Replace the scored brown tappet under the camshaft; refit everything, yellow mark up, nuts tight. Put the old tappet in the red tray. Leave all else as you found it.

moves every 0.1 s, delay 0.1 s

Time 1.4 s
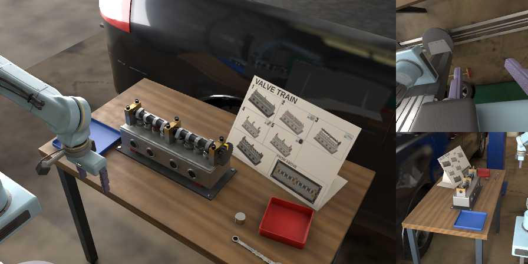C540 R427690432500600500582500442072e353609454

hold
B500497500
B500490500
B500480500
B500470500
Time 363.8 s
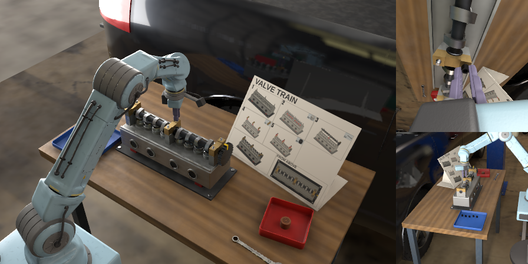C540 R481714523500600500518500598012e452631453

R497500500500544500500
R497500500500553500500
R498500501500555500500
R498500502500556500500
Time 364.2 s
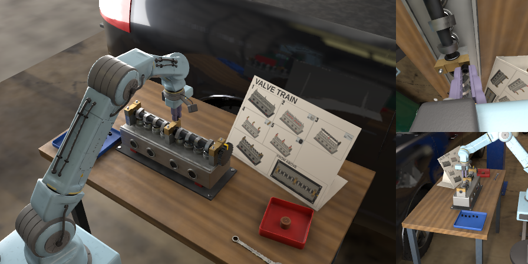C540 R480714524500600500566500575012e449630455

R499500502500556500500
R500500502500555500500
R500500502500556500500
R501500503500556499500
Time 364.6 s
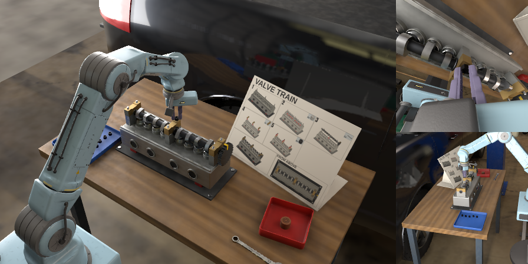C540 R479714525500600500600500490012e442630460

R502500502500555499500
R503500502500555500500
R503500502500556500500
R504500501500557500500
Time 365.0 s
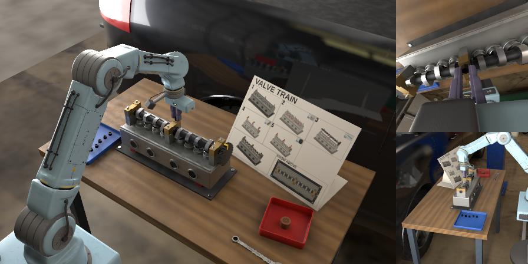C540 R479714526500600500567500426012e438630463

R504500500500559500500
R504500500500557500500
R504500499500558500500
R504500498500558500500
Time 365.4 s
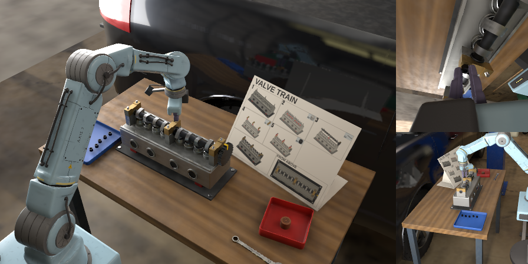C540 R481714527500600500487500401012e433632468

R504500497500558500500
R503500497500557499500
R503500496500557499500
R502500496500558500500
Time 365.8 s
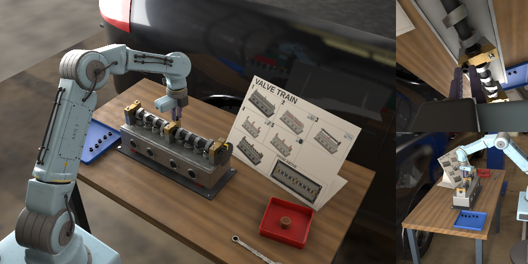C540 R482714526500600500416500447012e427634473

R501500496500558500500
R501500496500557500500
R500500496500557500500
R499500497500543499500
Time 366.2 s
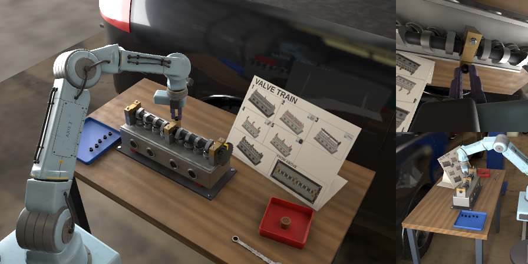C540 R482714525500600500408500540012e419638479

R500500498500520499500
hold
hold
R500500499500499500510
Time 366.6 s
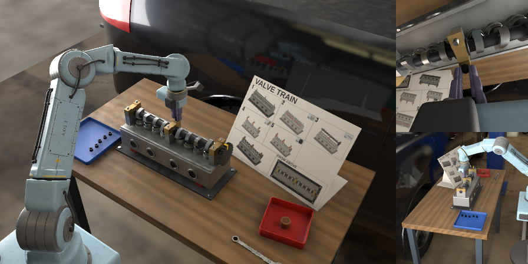C540 R482714524500600500424500565012e417639480

R500500499500499500509
hold
hold
R500500500500498500500
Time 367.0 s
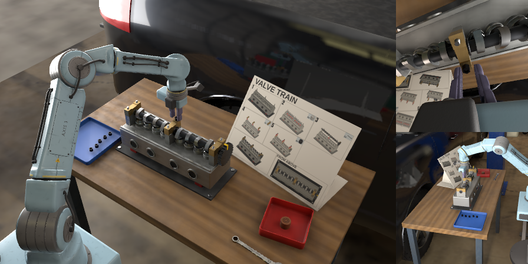C540 R482714524500600500423500564021e417639480

R502500499500493500500
R504500499500485500500
R504500501499468500500
R503499503499452500500
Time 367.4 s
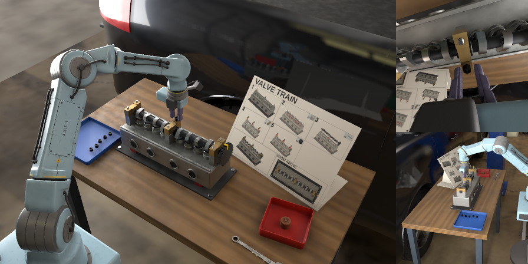C540 R483714524500600500413500550021e420637479

R501500505500445500500
R500500505500444500500
R499500505500444500500
R498500505500444500500
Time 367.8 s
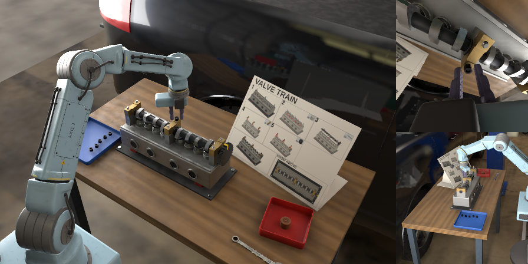C540 R483714525500600500402500481021e425635475

R497500504499445500500
R496500503499445500500
R495500502500445500500
R495499501500444500500
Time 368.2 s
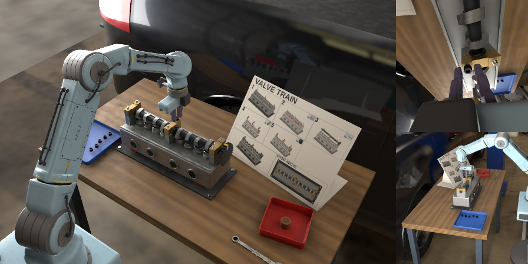C540 R482714527500600500448500414021e431633471

R495500501499445500500
R495501500499445500500
R495500498499445500500
R496499497500445500500
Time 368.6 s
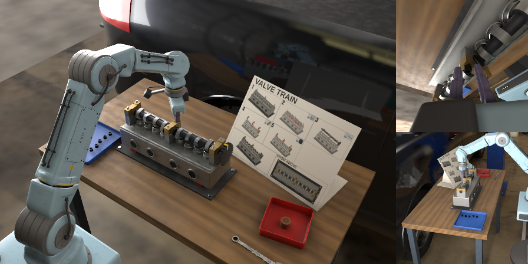C540 R480714527500600500539500408021e437631465

R496500497500444500500
R497500496500445500500
R498500495499445500500
R500500495499444500500
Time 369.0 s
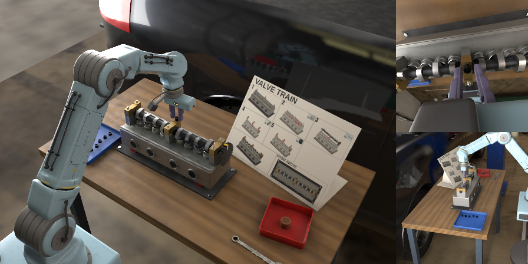C540 R478714526500600500590500457021e440630461

R500500495500445500500
R501500495500446500500
R502500495500446500500
R503501496500447500500
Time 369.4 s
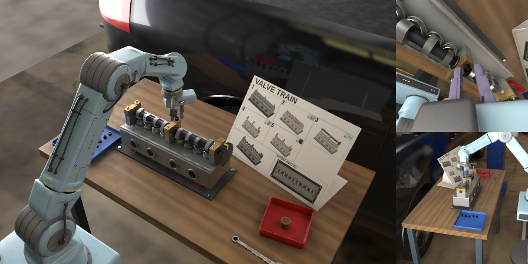C540 R478714524501600500592500539021e445629457

R503500497499448500500
R503500498499450500500
R503500500500462501500
R503500502500478501500
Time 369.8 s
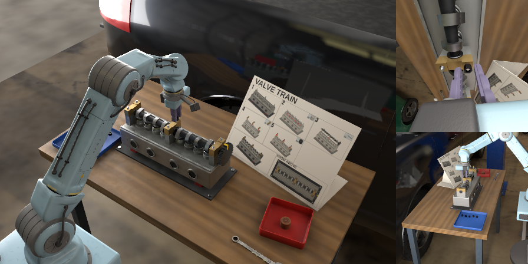C540 R480714522500600500530500595021e452631453

R502500503500490500500
hold
hold
R500500500500500500479
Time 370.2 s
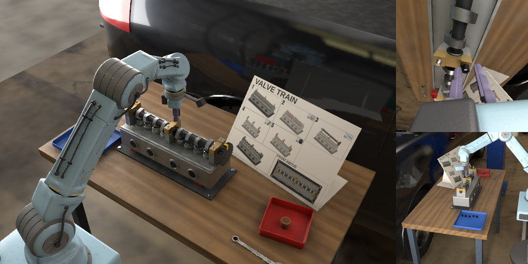C540 R481714523500600500517500599021e453631453

hold
hold
hold
hold
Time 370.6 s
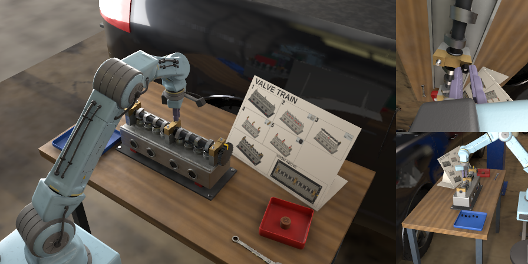C540 R481714523500600500517500599013e453631453

hold
R500500499500503500500
R499500499500521500500
R498500500500541500500
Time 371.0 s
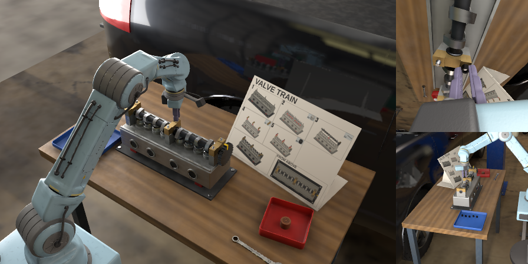C540 R480714524500600500529500596012e452631454

R497500500500552500500
R498500501500554500500
R498500502500554500500
R499500502500553499500
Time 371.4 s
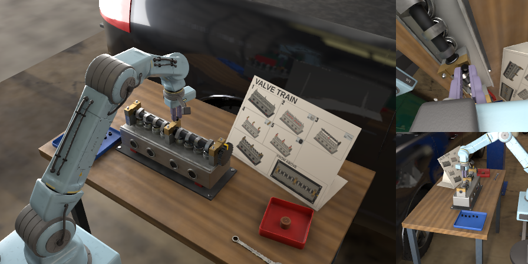C540 R479714524500600500583500555012e448630456

R499500502500553499500
R500500503500553500500
R501500503500553500500
R502500503500554500500
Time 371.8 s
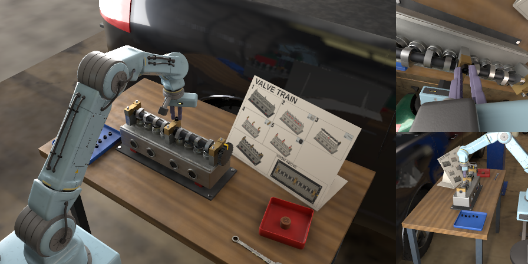C540 R479714525500600500595500468012e441630461

R502500502500553499500
R503500502500553499500
R503499502500554499500
R504499501500553500500
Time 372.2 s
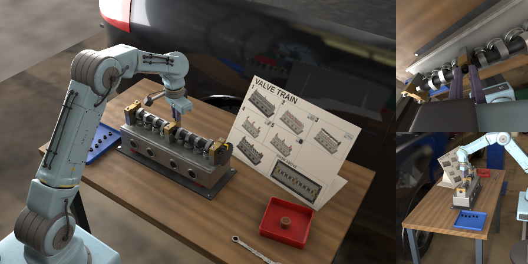C540 R480714526500600500542500409012e436631465

R504499501500553500500
R504499500500554499500
R504499499500553499500
R504499499501553499500
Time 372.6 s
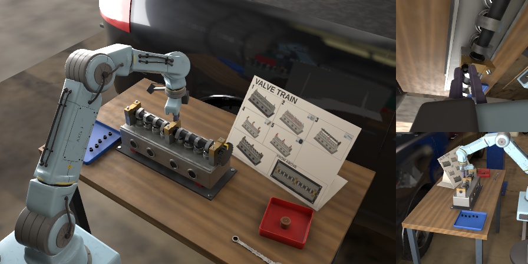C540 R481714526500600500464500407012e431632469

R504499498501553500500
R503499498500553500500
R503499497500553500500
R502499497500551499500
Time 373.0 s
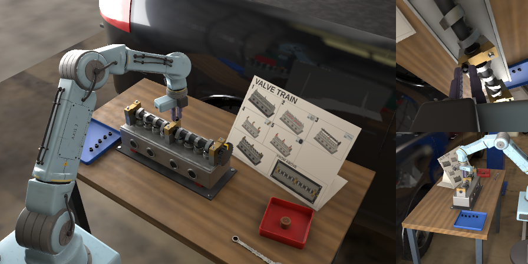C540 R482714526500600500408500462012e426634474

R502499498500533499500
R501499499500513500500
hold
hold
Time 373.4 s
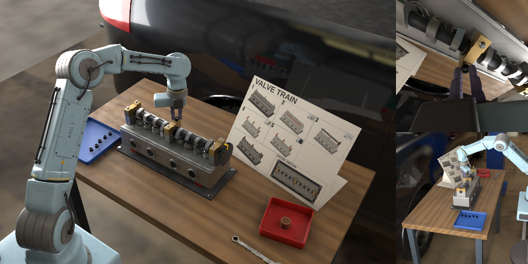C540 R482714525500600500401500490012e424635475

R501499500500500500510
hold
hold
hold
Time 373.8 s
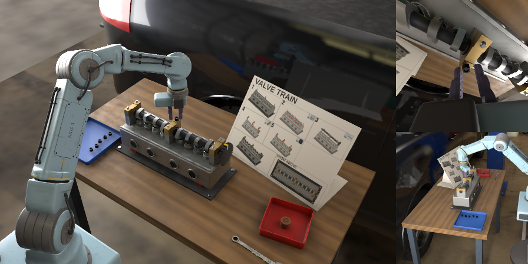C540 R483714525500600500400500490022e424635475

R500497500
R501491500
R496484501500493500500
R483478503500479500500
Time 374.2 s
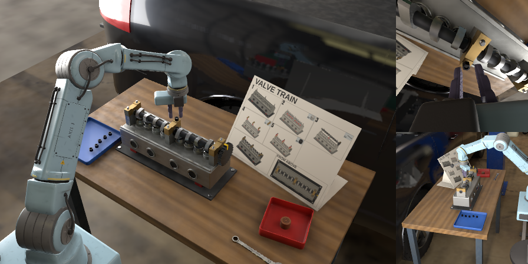C540 R483711525500600500401500489022e424635475

R466480506500468500500
R451494507500465500500
R442507507500466500500
R440511507500467500500
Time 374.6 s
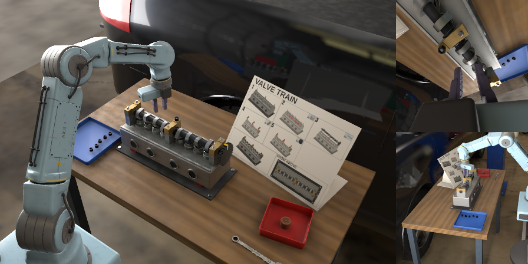C540 R466706528500600500416500446022e418628469

R439511507500466500500
R439511507499467500500
R438511506499467500500
R438511506500466500500
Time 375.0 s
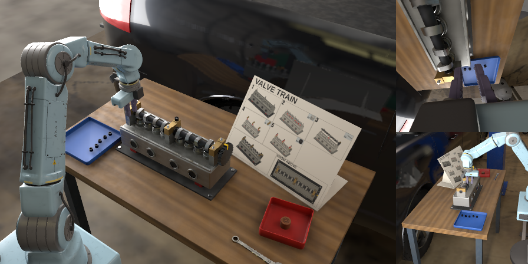C540 R440711531501600500453500412022e409624465

R440514506500465500500
R441519506499463500500
R444526504499461500500
R450535503500459501500
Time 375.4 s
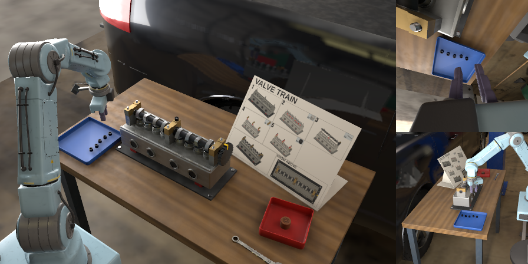C540 R411720534501600500513500401022e400625466

R459544502500458501500
R470551501500459500500
R480553499500462500500
R489550498500467500500
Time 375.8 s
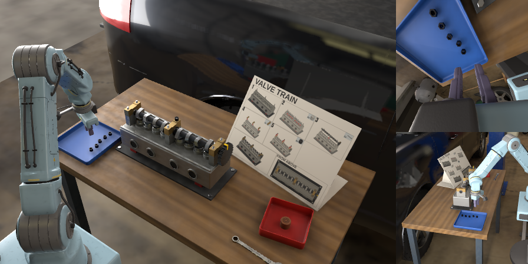C540 R397738534500600500563500422022e398630473

R496541499500477500500
R499526499500490500500
R500514499
hold
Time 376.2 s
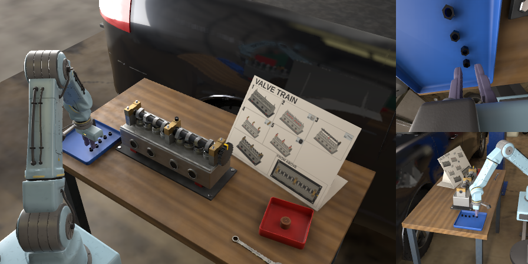C540 R395753534500600500582500443022e400639482

hold
hold
hold
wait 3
R500507501
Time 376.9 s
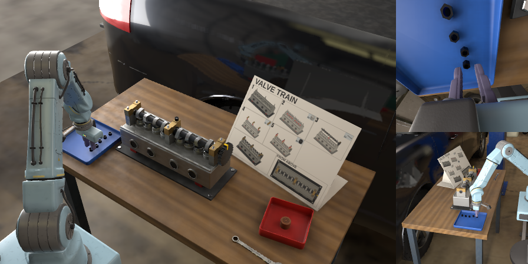C540 R395754534500600500582500442022e400639482

R500512501
R501510500
R502503499
hold
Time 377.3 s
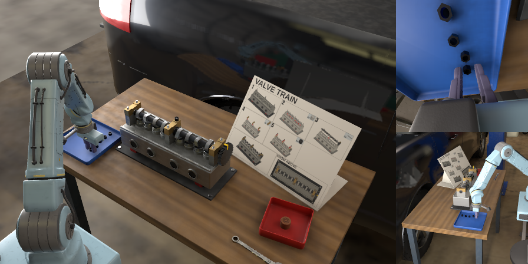C540 R396757534500600500582500442022e400641484

hold
hold
R500500500500500500478
hold
hold
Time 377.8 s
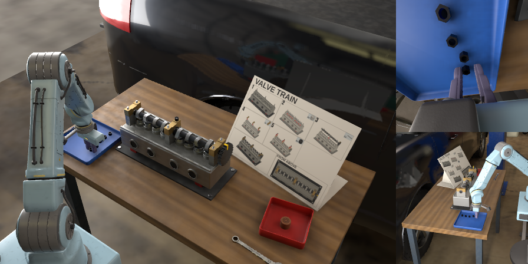C540 R396757534500600500582500442013e400641484

hold
hold
hold
R500496500
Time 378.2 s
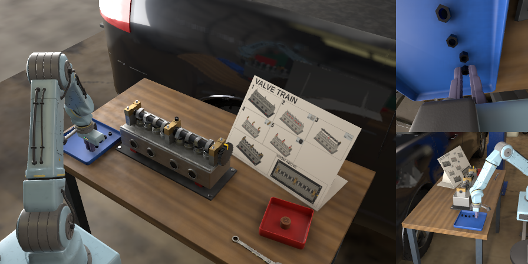C540 R396757534500600500582500442012e400641484

R500491499
R503478499500498500500
R509462498500496500500
R521454495500490500500
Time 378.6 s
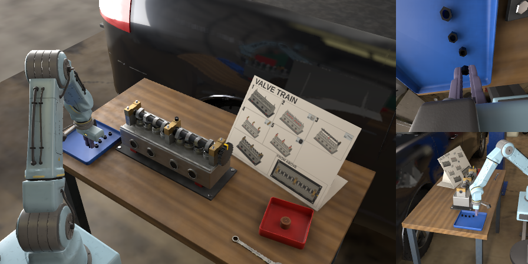C540 R398748533500600500583500445012e402636479

R536456491500482500500
R548463488500477500500
R553468487499475500500
R554470487499474500500
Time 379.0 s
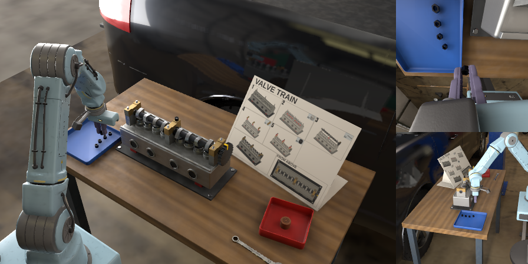C540 R416731528500600500597500474012e415626466

R555471487500473500500
R556470486500472500500
R555471486500472500500
R556471486500472500500
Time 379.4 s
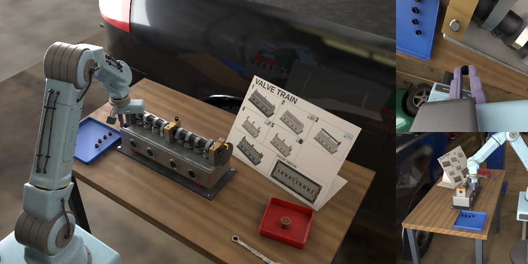C540 R440718522500600500599500515012e427621455

R556471486499473500500
R556471487499473499500
R556473487500473500500
R547486489500477500500
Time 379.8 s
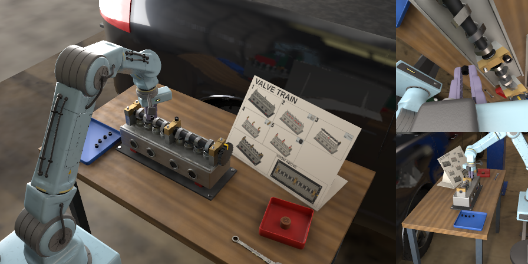C540 R465705516500600500585500553012e437620447

R529510493500486500500
R512520498500493500500
R503511499
hold
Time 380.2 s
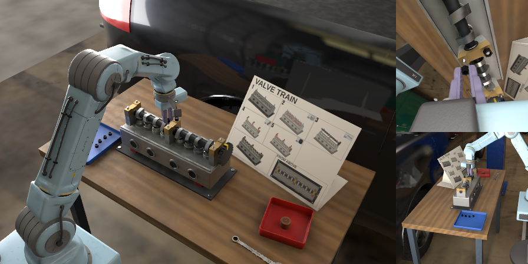C540 R473709514500600500577500564012e441622447

R499500500
hold
hold
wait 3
R499506500
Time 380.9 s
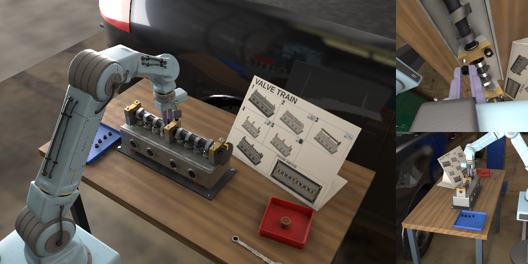C540 R473709514500600500577500564012e442622447

R499511500
R500511501
R500507500
R500504500
